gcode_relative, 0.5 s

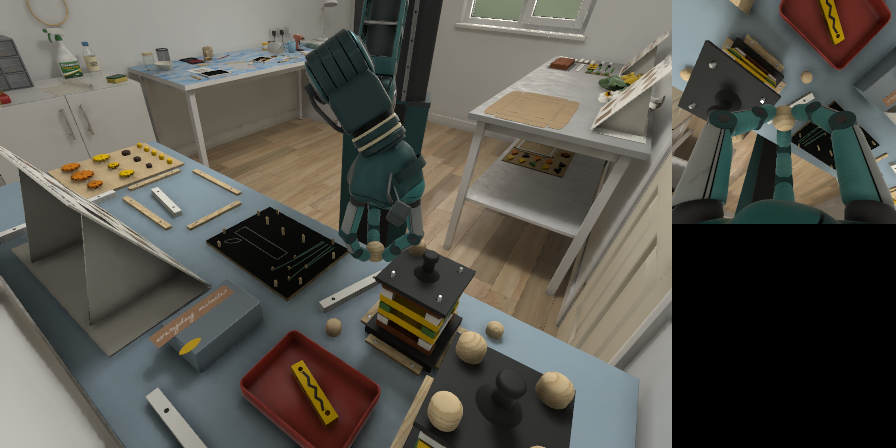R 506 53 182, 1 -1 -100, -26 -96 1, 21, tips 0 -19 152, 16 9 152, -16 9 152. Base. Camera 900 75 501, -80 -16 -58, -23 97 3

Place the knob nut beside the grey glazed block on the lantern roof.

G91 G1 X-1.1 Y25.5 Z-5.5 A0.0 B-0.2 C9.6 S6.6
